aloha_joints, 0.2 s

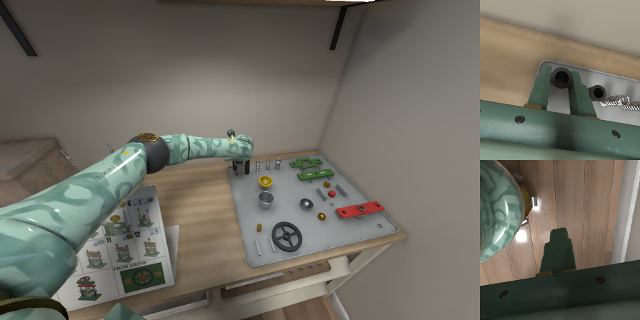R joints -7 13 -26 41 -2 -19 -3, 151 -290 465, 19 -5 -98, 66 -73 17, 0. L joints 87 22 -104 61 65 -76 -67, 702 261 956, 59 38 -71, 54 -84 0, 23. Torso joints 368. Base. Head 20 38. Camera 138 29 1417, 74 27 -62, 34 -94 0
[1.522, 0.390, -1.817, 1.069, 1.133, -1.326, -1.171, 0.21, -0.119, 0.226, -0.455, 0.723, -0.037, -0.325, -0.047, 0.00, 0.368, 0.000, 0.000, 0.000, 0.348, 0.662]

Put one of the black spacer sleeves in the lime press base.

[1.596, 0.500, -1.821, 1.222, 1.214, -1.464, -1.070, 0.19, -0.124, 0.229, -0.455, 0.736, -0.033, -0.333, -0.046, 0.00, 0.367, 0.000, 0.000, 0.000, 0.348, 0.662]
